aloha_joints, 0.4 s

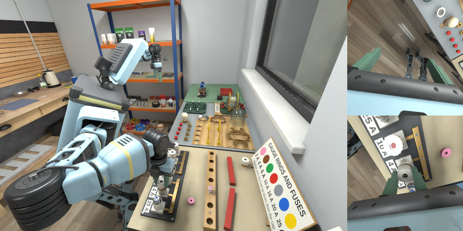R joints 95 115 -65 142 -82 84 161, 250 -445 930, 0 0 -100, 74 -67 0, 33. L joints 160 47 -103 93 -61 106 -133, 479 282 1157, 0 0 -100, 0 -100 0, 110. Torso joints 378. Base. Camera 164 -874 1461, 30 83 -47, 93 -37 -6
[2.793, 0.825, -1.791, 1.626, -1.071, 1.853, -2.321, 1.00, 1.656, 2.012, -1.138, 2.478, -1.426, 1.461, 2.801, 0.30, 0.378, 0.000, 0.000, 0.000]

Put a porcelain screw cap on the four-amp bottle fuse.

[2.792, 0.825, -1.791, 1.626, -1.071, 1.853, -2.321, 1.00, 1.684, 2.007, -1.160, 2.478, -1.432, 1.474, 2.292, 0.40, 0.378, 0.000, 0.000, 0.000]
